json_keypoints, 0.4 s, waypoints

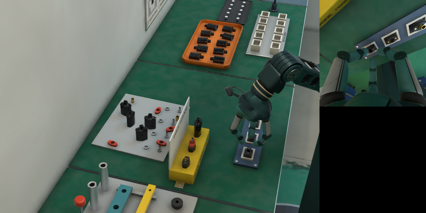R 73 221 64, -2 0 -100, -22 -98 0, 26, tips 0 -22 152, 18 11 153, -19 11 152. Base. Camera -737 895 979, 71 -34 -62, -43 -90 0
{"arm": {"points": [75.3, 220.2, 183.9, 78.2, 243.1, 63.9, 68.1, 197.9, 63.9], "thumb": [0.0, -21.7, 152.2], "index": [18.4, 10.6, 152.5], "middle": [-18.6, 10.7, 152.4]}, "base": [0.0, 0.0, 0.000]}

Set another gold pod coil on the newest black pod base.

{"arm": {"points": [106.5, 260.5, 235.4, 111.0, 277.3, 115.4, 99.2, 244.2, 115.5], "thumb": [0.0, -17.7, 152.2], "index": [13.0, 7.2, 151.7], "middle": [-14.2, 7.5, 152.5]}, "base": [0.1, 0.0, 0.001]}
